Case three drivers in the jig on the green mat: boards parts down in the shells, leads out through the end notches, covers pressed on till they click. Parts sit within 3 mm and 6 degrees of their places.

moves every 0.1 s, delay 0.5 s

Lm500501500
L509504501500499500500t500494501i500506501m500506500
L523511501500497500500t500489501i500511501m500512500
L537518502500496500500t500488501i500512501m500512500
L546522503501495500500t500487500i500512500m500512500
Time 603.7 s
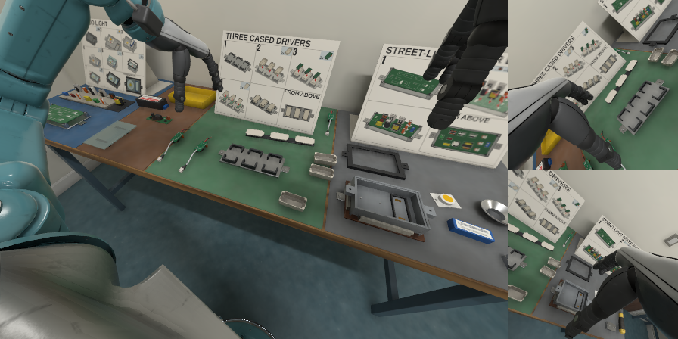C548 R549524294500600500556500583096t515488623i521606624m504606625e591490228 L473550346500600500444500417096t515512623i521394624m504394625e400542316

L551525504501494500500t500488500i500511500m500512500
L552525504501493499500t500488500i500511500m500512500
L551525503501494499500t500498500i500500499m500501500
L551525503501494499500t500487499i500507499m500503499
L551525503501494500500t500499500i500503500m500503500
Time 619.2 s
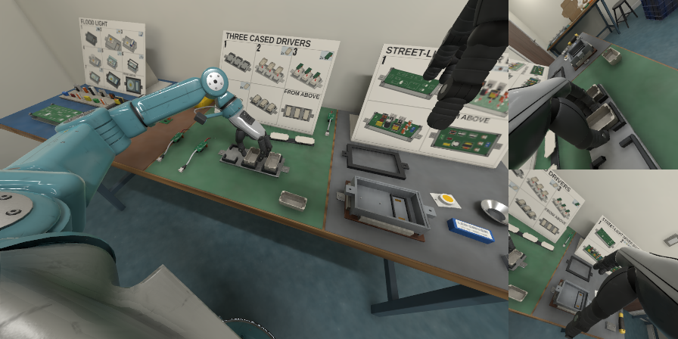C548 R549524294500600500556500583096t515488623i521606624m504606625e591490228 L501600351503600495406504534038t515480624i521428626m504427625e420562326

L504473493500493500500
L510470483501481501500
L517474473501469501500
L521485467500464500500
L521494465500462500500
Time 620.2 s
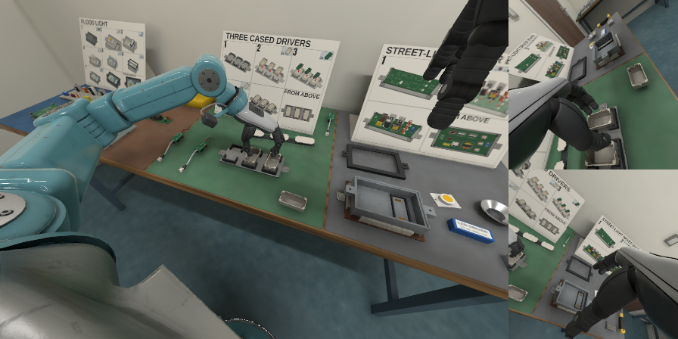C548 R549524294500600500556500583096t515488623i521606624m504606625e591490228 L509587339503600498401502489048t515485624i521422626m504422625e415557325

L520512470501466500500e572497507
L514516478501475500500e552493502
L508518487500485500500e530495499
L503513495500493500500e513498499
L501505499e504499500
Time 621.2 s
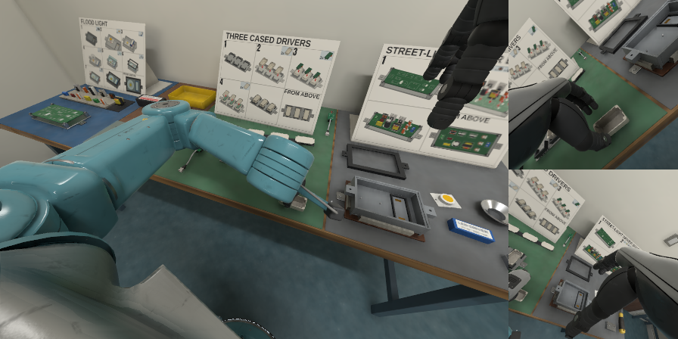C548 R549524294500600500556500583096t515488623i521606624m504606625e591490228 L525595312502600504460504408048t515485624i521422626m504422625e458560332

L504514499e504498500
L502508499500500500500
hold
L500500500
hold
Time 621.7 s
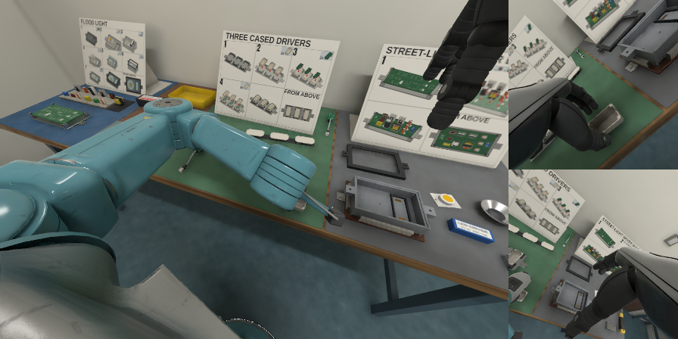C548 R549524294500600500556500583096t515488623i521606624m504606625e591490228 L527599312501600503460504408048t515485624i521422626m504422625e459559332

Lt500496500i500503500m500503500
Lt500494500i500509500m500509500
Lt500494500i500511500m500510500
Lt500496500i500506500m500505500
Lt500496500i500503500m500503500
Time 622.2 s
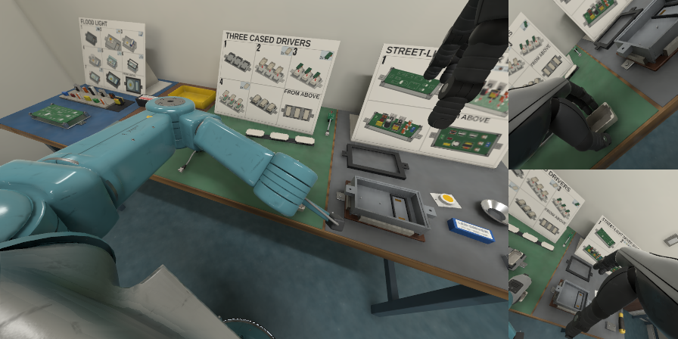C548 R549523294500600500556500583096t515488623i521606624m504606625e591490228 L528601311501600503460504408048t515485624i521422626m504422625e460558332

Lt500499500i500502500m500501500
Lt501495499i500505499m500502499
hold
L500498500t500493499i500506499m500504499
L499486501500501500500i500505499m500503500e499486502
L497473504500504500500e493477504
L490464511500511500500e473474506
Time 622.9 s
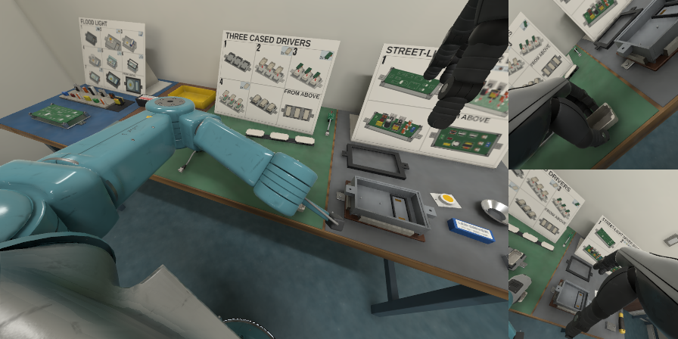C548 R549524294500600500556500583096t515488623i521606624m504606625e591490228 L527602311501600503460503408033t515479625i521431626m504431626e460558332

L482464519500518500500e451476504
L475474527500525500500
L472487530499529501500
L470496532499531500500
L470499533500531500500
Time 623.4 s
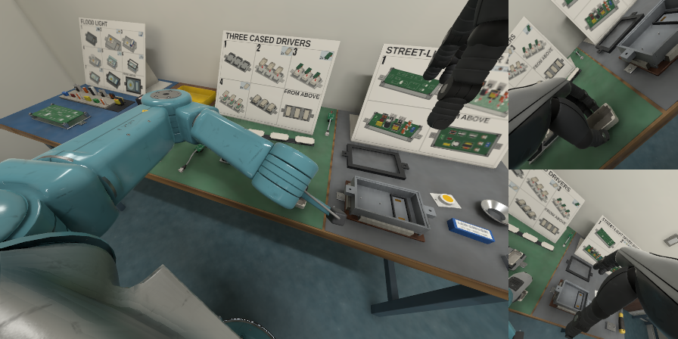C548 R549524294500600500556500583096t515488623i521606624m504606625e591490228 L527596312502600503458504409031t515479624i521433626m504432626e458554333

L470501532500531500500
L471500532500531500500
L471500533500531499500
L470500533500531499500
L470502532500531500500
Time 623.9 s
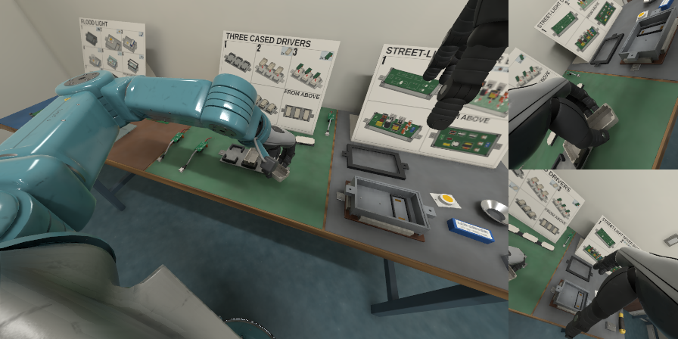C548 R549524294500600500556500583096t515488623i521606624m504606625e591490228 L515585326502600501423502437031t515479624i521433626m504432626e424546330

L471504531500531500500
L475512528501528500500
L479520523501524500500
L486523515500516500500
L493520508500509500500e506503504
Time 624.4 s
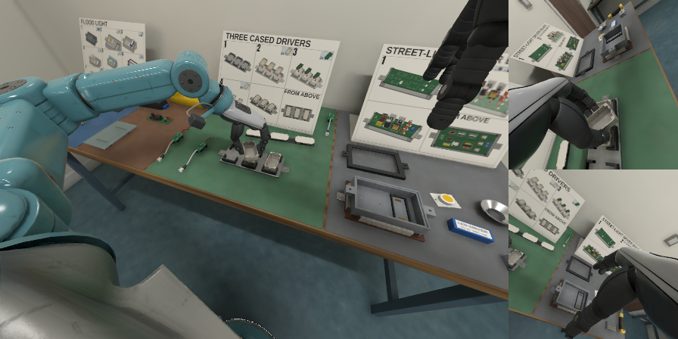C548 R549524294500600500556500583096t515488623i521606624m504606625e591490228 L499585343503600500401503488031t515479624i521433626m504432626e405546320

L497512503
L500504501t502493499
L500501500501500501500
hold
hold
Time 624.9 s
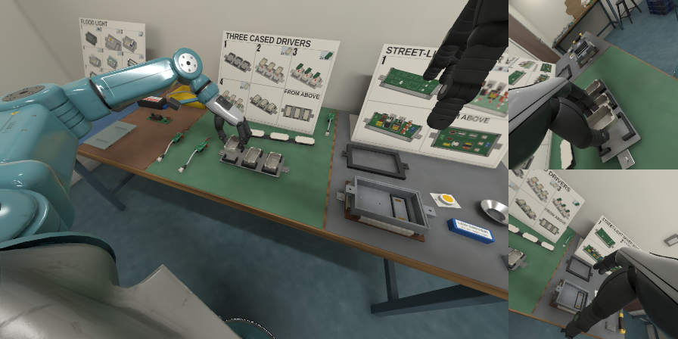C548 R549524294500600500556500583096t515488623i521606624m504606625e591490228 L487592356504600498405504532031t515479624i521433626m504432626e409549322

L500504500
L501508500500500499500
L501511500500501499500
L501510500
L500506500t500493499
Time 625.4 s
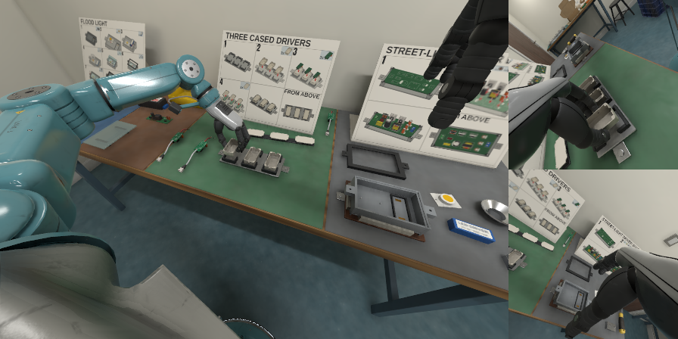C548 R549523294500600500556500583096t515488623i521606624m504606625e591490228 L486595357503600499406503535031t516479624i521433626m504432626e410549323

hold
hold
Lt500497500i500502500m500501500
Lt501500500i500501500m500501500
Lt500501500i500499500m500499500
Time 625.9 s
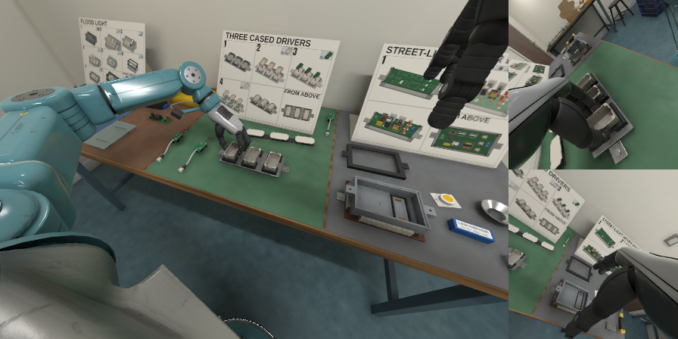C548 R549524294500600500556500583096t515488623i521606624m504606625e591490228 L486599357504600499407504536031t516479624i521433626m504432626e410550323

Lt500502500i500498500m500498500
Lt500502500i500497500m500497500
Lt500503500i500497500m500497500
Lt500505500i500492500m500492500
Lt500502500
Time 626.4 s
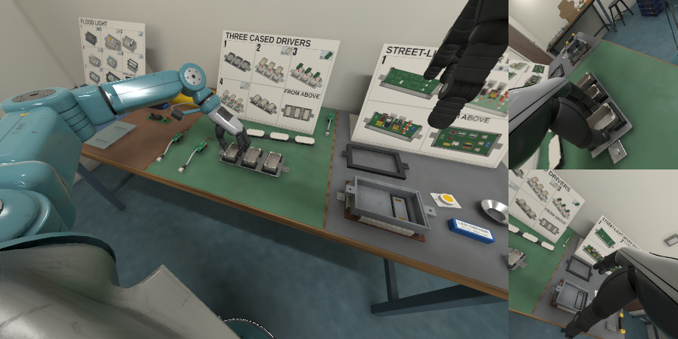C548 R549524294500600500556500583096t515488623i521606624m504606625e591490228 L486599357504600499407504536033t516480625i522432626m504432626e410550323

hold
hold
Lm500498500
hold
L499493501
L496478502m500497500
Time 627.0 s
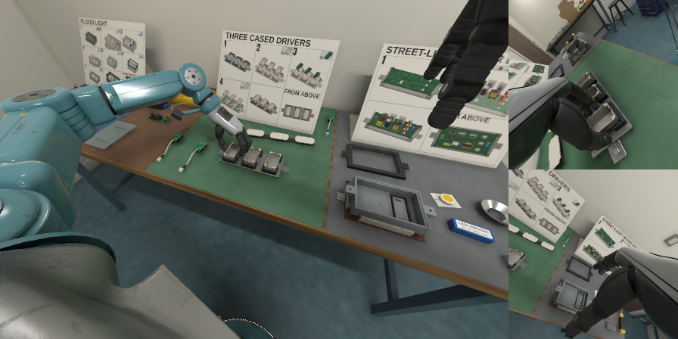C548 R549524294500600500556500583096t515488623i521606624m504606625e591490228 L486599357504600499407504536045t516485625i522424626m504425626e410550323

L486469506m500499500
L472469511500499500500
L460478517m500501500
L452490520500498500500
L450497521500498500500
L449500521500498500500
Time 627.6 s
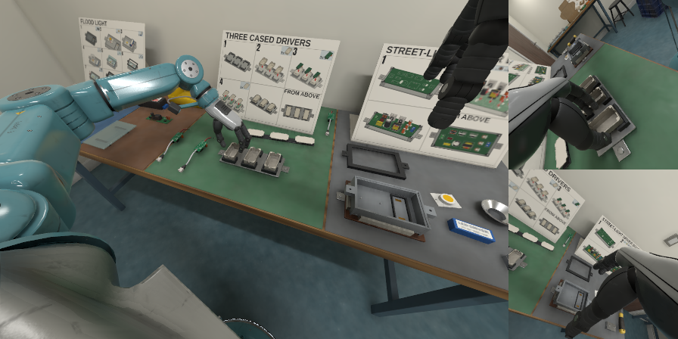C548 R549524294500600500556500583096t515488623i521606624m504606625e591490228 L485593357504600499407504536047t516484625i522422626m504422626e409549323

L449501521500498501500
L449501521
L452505519500498501500e503497503
L457513518e507498506
L467519514500499501500
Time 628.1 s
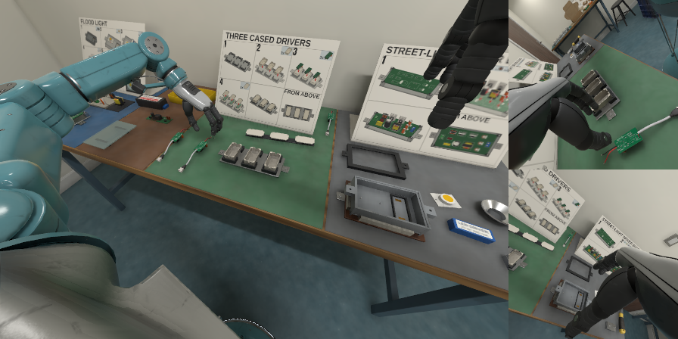C548 R549524294500600500556500583096t515488623i521606624m504606625e591490228 L462586367505600499406505533047t516484625i522422626m504422626e403546319

L480521509
L491517504
hold
hold
hold
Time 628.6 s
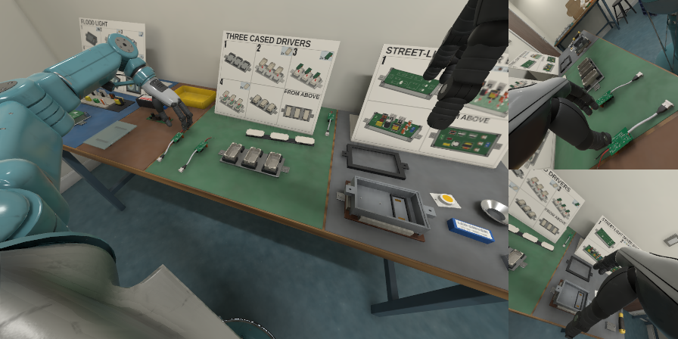C548 R549524294500600500556500583096t515488623i521606624m504606625e591490228 L437589377505600499405505530047t516484625i522422626m504422626e404545319

hold
L500508498500499500500t500499500i500502500m500501500
L499516495t500495499i499505499m500502499
L499518494t499497500i500504500m500503500
L499514495500499501500t500498500i500502500m500501500
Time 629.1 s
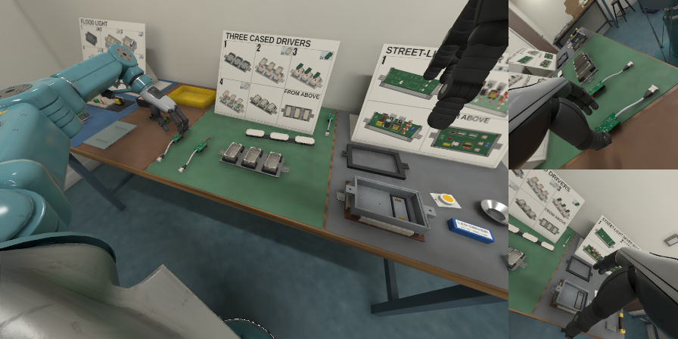C548 R549524294500600500556500583096t515488623i521606624m504606625e591490228 L433595378504600499405504530047t516484625i522422626m504422626e406547320

L500508497t500495500i500504500m500502500
L500502499500500500500t500499500i500501500m500501500
Li500499500m500502500
L500500500i500498500
Lt500498500i500504500m500503500
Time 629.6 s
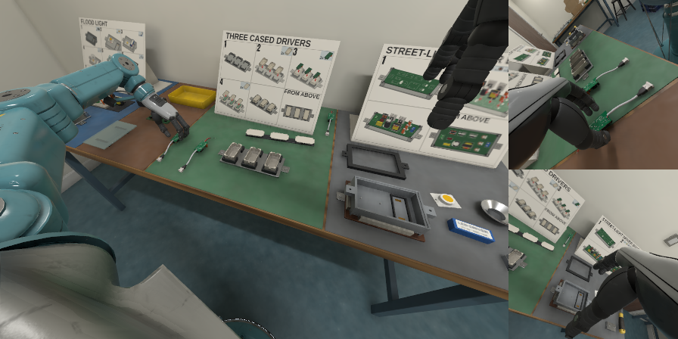C548 R549524294500600500556500583096t515488623i521606624m504606625e591490228 L433601377504600499404504529040t515481624i521426626m504425625e404548319

Lt500492500i500506500m500508500
Lt500490500i500506500
Lt500495500i500506500
Lt500496500i500505500m500504500
Lt500498499i500503499m500502499
L500497500t500497499
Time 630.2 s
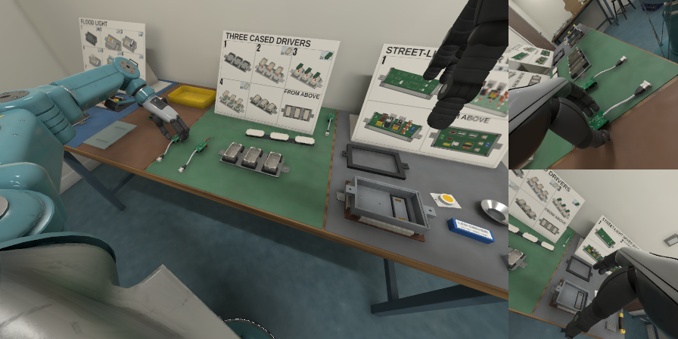C548 R549524294500600500556500583096t515488623i521606624m504606625e591490228 L433602376503600499404503529037t515479624i521428626m504427625e403549318

L501485500t500496499i500502499m500502500
L504471499
L515463494
L528464488499501500500
L540476484
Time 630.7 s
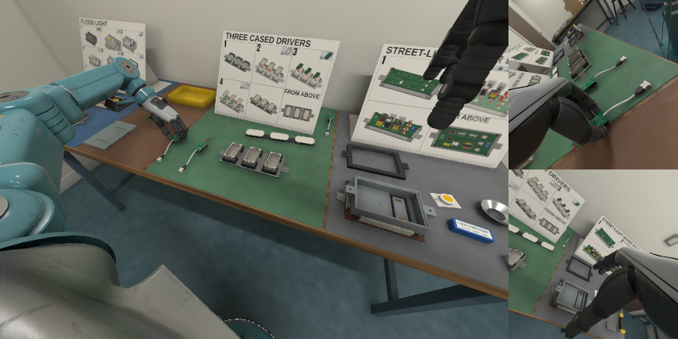C548 R549524294500600500556500583096t515488623i521606624m504606625e591490228 L433602376503600499404503529021t515472625i521436626m504435625e403549318

L547489481499502500500
L550498479
L551500479499502499500
L552500479e508500507
L552501480500502499500e511500509
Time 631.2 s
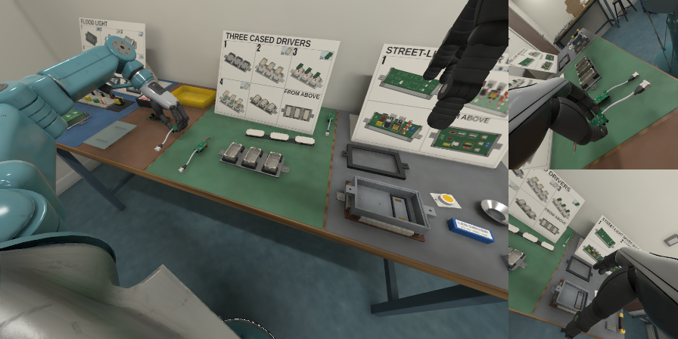C548 R549524294500600500556500583096t515488623i521606624m504606625e591490228 L439588374503600499404503529020t515471624i521436625m504436626e401545317

L548505481500502500500e513502510
L542510483
L531514487499501499500
L519515492
L508510497
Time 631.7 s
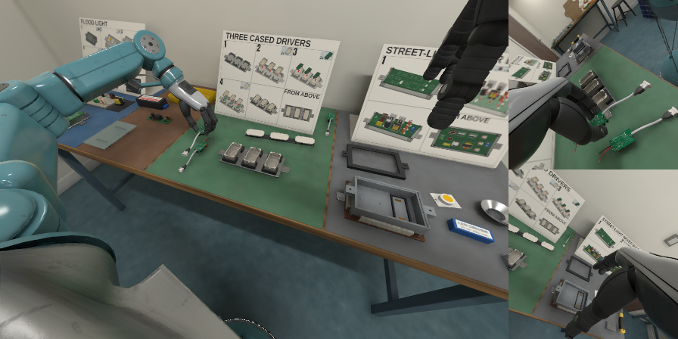C548 R549524294500600500556500583096t515488623i521606624m504606625e591490228 L465585363503600498405503532020t515471624i521436625m504436626e402546318

L502504499
hold
hold
hold
L500505500501501500500
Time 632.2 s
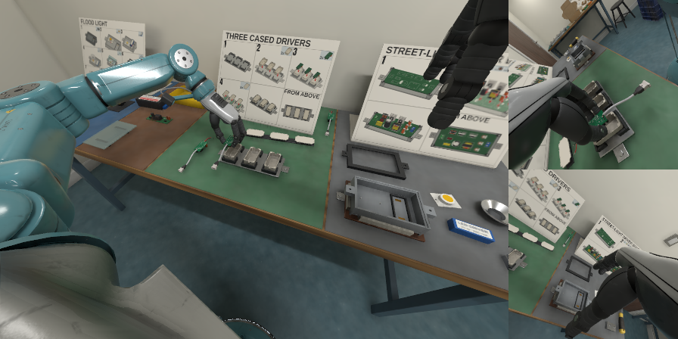C548 R549524294500600500556500583096t515488623i521606624m504606625e591490228 L484590355503600497406504534020t515471624i521436625m504436626e408548322

L500511499
L500512499502501500500
L499510500502501499500
hold
hold
